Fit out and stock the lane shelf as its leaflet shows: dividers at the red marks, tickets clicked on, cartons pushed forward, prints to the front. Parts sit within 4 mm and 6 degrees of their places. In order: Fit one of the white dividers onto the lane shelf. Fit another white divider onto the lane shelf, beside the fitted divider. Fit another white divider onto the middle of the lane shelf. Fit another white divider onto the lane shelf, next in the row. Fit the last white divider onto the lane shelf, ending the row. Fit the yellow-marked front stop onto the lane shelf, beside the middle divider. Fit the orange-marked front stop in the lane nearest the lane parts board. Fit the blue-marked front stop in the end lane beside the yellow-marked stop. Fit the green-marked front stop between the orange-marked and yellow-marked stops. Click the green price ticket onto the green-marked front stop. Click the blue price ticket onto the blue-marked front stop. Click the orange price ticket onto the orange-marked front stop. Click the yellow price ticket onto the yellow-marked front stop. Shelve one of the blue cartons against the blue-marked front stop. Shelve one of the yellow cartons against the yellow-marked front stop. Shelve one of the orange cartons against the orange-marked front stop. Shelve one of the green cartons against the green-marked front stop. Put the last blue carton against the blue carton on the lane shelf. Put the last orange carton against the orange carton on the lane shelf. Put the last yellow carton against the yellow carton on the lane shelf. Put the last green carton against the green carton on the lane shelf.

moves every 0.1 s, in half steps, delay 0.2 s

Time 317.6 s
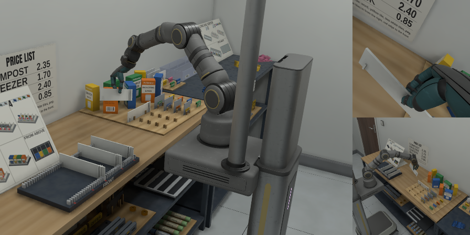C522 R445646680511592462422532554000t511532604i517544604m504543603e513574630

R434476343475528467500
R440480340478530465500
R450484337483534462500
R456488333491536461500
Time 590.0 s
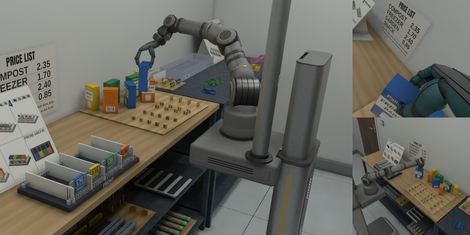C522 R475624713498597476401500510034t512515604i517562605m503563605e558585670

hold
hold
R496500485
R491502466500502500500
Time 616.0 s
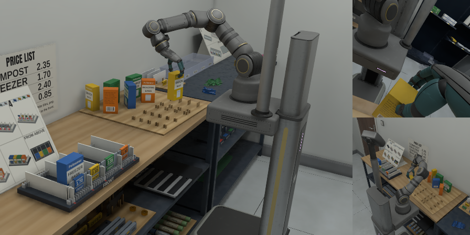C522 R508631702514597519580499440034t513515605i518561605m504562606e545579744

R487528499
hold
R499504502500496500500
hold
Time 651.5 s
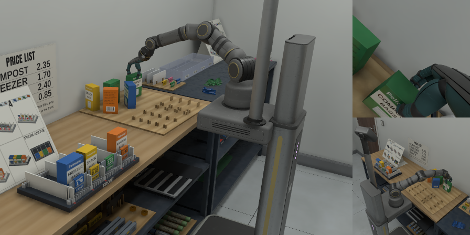C522 R456658791501600500415500553034t513516604i518562605m504563605e543589739

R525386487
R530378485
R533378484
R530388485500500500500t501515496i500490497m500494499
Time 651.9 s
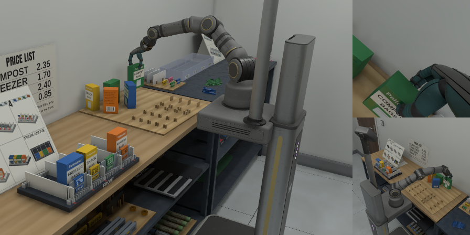C522 R459642789500600500415500553028t513520604i517559605m504561604e548580737

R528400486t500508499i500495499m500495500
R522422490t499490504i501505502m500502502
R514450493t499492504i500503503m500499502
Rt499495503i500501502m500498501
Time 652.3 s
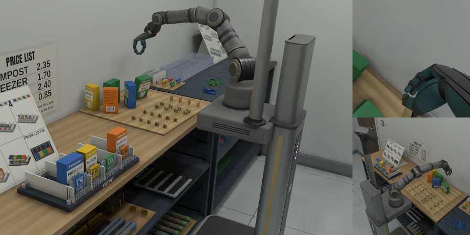C522 R463626787500600501415500553007t514533602i517550603m504555604e553572733

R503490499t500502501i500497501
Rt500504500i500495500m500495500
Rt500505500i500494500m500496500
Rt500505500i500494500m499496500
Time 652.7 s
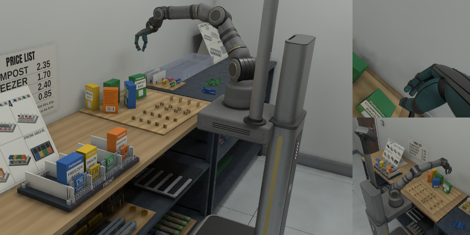C522 R464623786500600500415500553011t513528605i518550606m504553605e554571733

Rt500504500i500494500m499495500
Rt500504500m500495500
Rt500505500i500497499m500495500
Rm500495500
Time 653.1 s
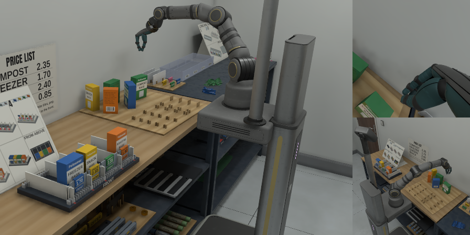C522 R464623786500600500415500553000t513533605i518544606m503547605e554571733

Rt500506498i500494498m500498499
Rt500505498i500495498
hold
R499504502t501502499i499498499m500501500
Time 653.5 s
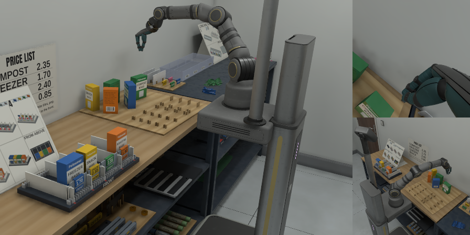C522 R464623786500600500415500553000t512536604i518543606m503543605e554571733

R498516504499500497500t500492501i500508502m500510502
R498528506497502497500t500479501i500520502m500522502
R498540506497502497500t500473500i501524500m500524500
R497544507497502497500i499519498m500518499
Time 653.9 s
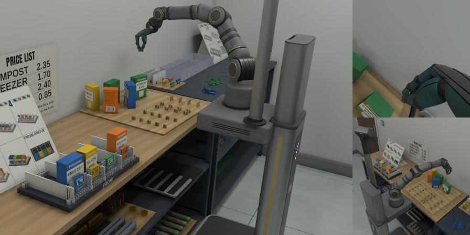C522 R464625787501600500415501553011t512528605i518550607m503553606e553572733

R497548507496502494500i499512498
R495550507496504494500
R495550507496504494500
R495550507496504494500
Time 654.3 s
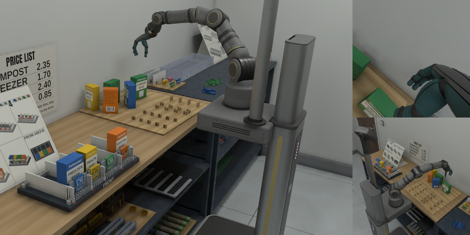C522 R464632787504600498416504554050t512508605i517570605m503571605e551575735

R496550509496502494500
R496550509496502494500
R496550509
R497548507498502495500
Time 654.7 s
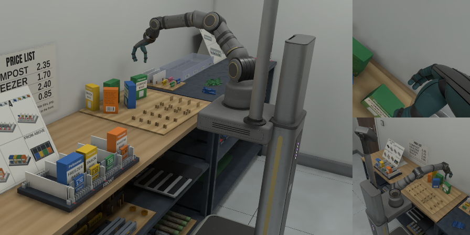C522 R463640789507600495417508555051t512507604i517571605m503571605e548579736

R497548507498502495500
R495548507496502494500
R497546507
R498538506497502497500
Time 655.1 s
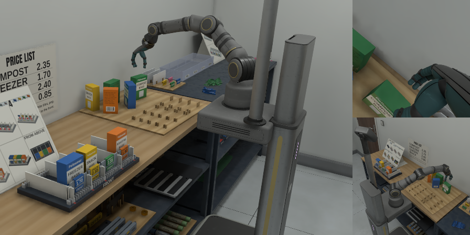C522 R462647790510599494418512556051t512507604i517571605m503571605e545584738

R498524504
hold
hold
hold
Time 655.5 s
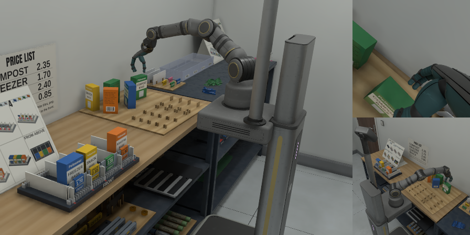C522 R462652790511599492418514556051t512507604i517571605m503571605e544587739

hold
R500514500
R500528500498502499500
R501544498
R500550500
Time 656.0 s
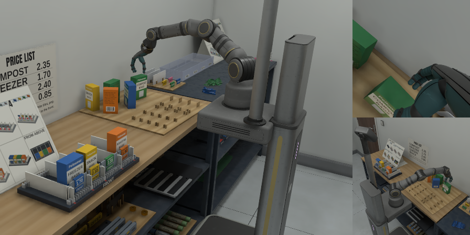C522 R462654790511599492419514556051t512507604i517571605m503571605e543587739

R502548501
R502544501
R502530501
hold
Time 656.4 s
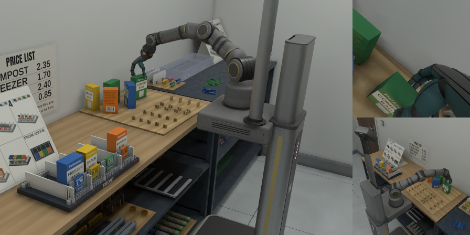C522 R462661790512599491419514557051t512507604i517571605m503571605e542590740

hold
hold
hold
Rt500504500i500497500m500497500
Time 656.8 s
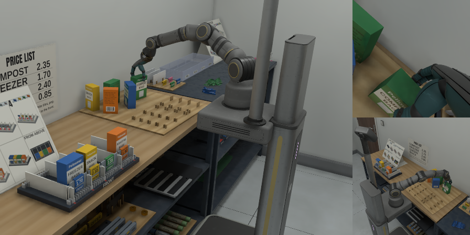C522 R462664790511599491419514557051t512507604i517571605m503571605e542591740

Rt500506500i500495500m500495500
Ri500495500m500495500
Rt500505500i500495500m500495500
Rt500504500i500495500m500495500
Rt500504500i500495500m500495500
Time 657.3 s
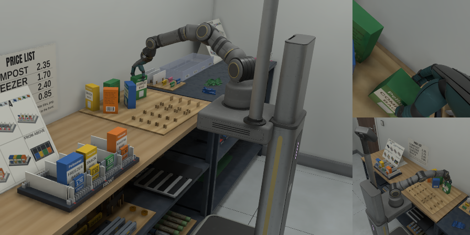C522 R462664790511599491419514557040t512513604i517565605m503566605e542591740

Ri500498500m500499500
Rt501513498i500493499m500497499
Rt502522495i500488497m500495498
Rt502523494i500486497m500493498
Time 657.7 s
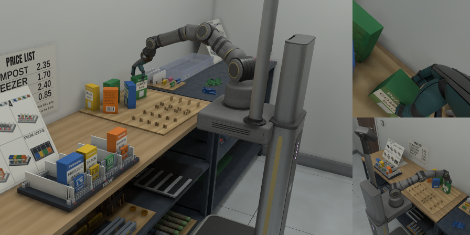C522 R462663790511599492419514557037t512514605i517563606m503564605e542591740

R500496500t502524494i500484496m500490498
R500484500t502523494
R500468500
R500458500
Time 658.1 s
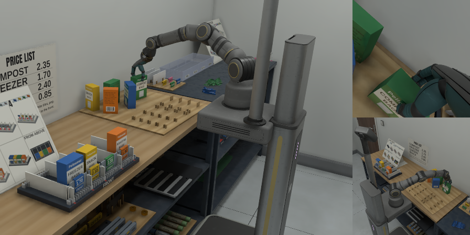C522 R462663790511599491419514557034t513516604i518563605m503563605e542591740

R500454500
R500464500
hold
hold
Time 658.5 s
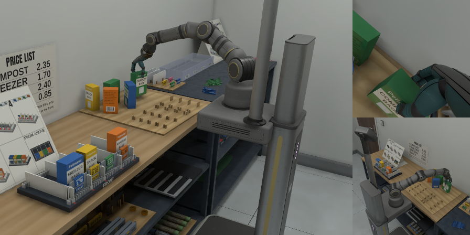C522 R462657790511599492419514557034t513516604i518563605m503563606e543588739

hold
hold
hold
R500482500
R500460500
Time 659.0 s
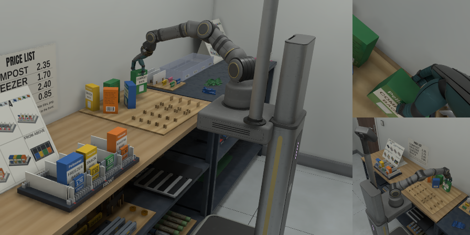C522 R462656790511599492419514557034t513516604i518563605m503563606e543588739

R500430500
R500404500
R500388500
R502378496
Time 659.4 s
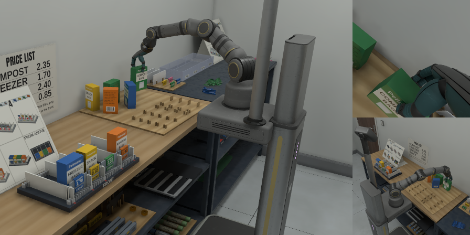C522 R462648790511599491419514557034t513516604i518563605m503563606e543586738

R501376478
R498382454500498500500
R497412416e525438463
R495448385501496498500e534424451
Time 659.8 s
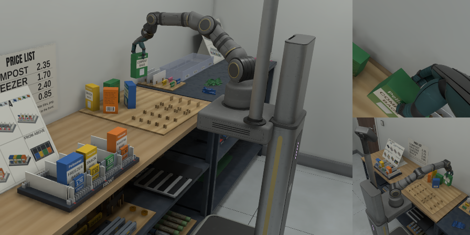C522 R462629788511599492419514557034t513516604i518563605m503563606e544581734

R496478363501496498500e537422444
R494494352e534428436
R494500347500496500500
R494504347500496500500
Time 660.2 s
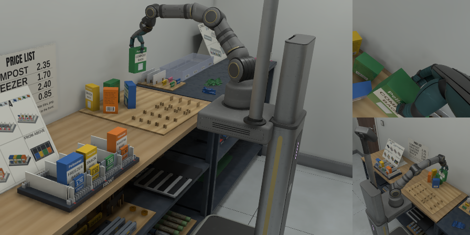C522 R461623769512599493418514555034t513516604i518563605m503563606e549569726

R494504347500496500500
R494504347500496500500
R494504347500496500500
R494504347500494500500
